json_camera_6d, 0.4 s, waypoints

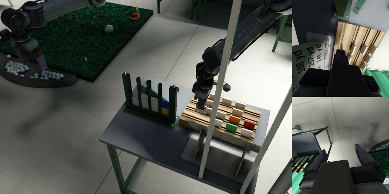R -474 -140 1094, 6 69 72, -90 -28 34, 94. L 248 38 1142, 5 69 72, 47 -65 60, 5. Base. Camera 1022, -6 -69 -72
{"right": {"position": [-0.474, -0.140, 1.094], "rotation": [-0.432, 0.667, -0.607, -0.900, -0.277, 0.336], "gripper": 0.094}, "left": {"position": [0.248, 0.038, 1.142], "rotation": [-0.882, -0.305, 0.359, 0.468, -0.653, 0.595], "gripper": 0.005}, "base": [0.000, 0.000, 0.000]}

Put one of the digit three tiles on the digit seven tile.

{"right": {"position": [-0.474, -0.140, 1.094], "rotation": [-0.432, 0.667, -0.607, -0.900, -0.277, 0.335], "gripper": 0.094}, "left": {"position": [0.177, -0.068, 1.071], "rotation": [-0.886, -0.299, 0.354, 0.460, -0.656, 0.598], "gripper": 0.000}, "base": [0.000, 0.000, 0.000]}
